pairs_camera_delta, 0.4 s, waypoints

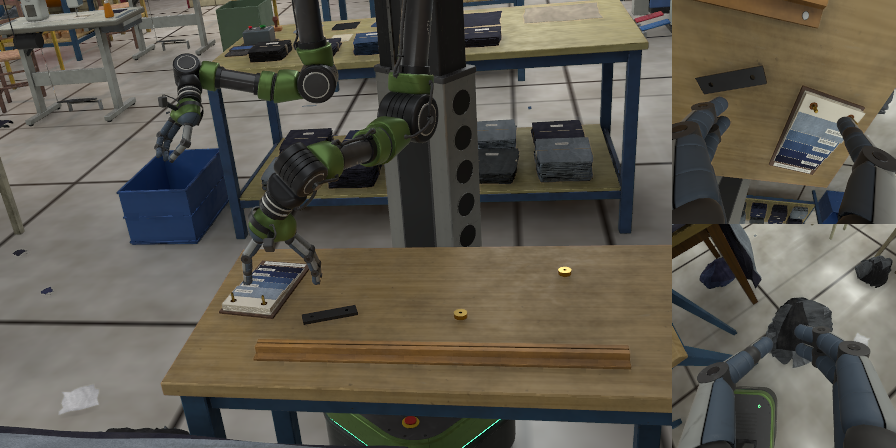R -426 -176 1937, -39 92 -8, -70 -24 68, 24, tips 0 -21 145, 12 20 147, -12 20 147. L -105 102 1480, 13 87 48, -99 6 15, 121, tips 0 70 145, 12 -68 146, -12 -68 146. Base. Camera 1670, -12 -89 -44

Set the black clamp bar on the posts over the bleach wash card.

R: position x=+0 y=+0 z=+0 rotation rx=+0.1 ry=+0.0 rz=+0.0 grip=+1 thumb thumb_x=+0 thumb_y=+0 thumb_z=+0 index index_x=+0 index_y=+0 index_z=+0 middle middle_x=+0 middle_y=+0 middle_z=+0 | L: position x=+85 y=+37 z=-10 rotation rx=-3.8 ry=-11.8 rz=-6.2 grip=-1 thumb thumb_x=+0 thumb_y=+0 thumb_z=+0 index index_x=+0 index_y=+0 index_z=+0 middle middle_x=+0 middle_y=+0 middle_z=+0 | base forward=+0 left=+0 turn_left=+0.0
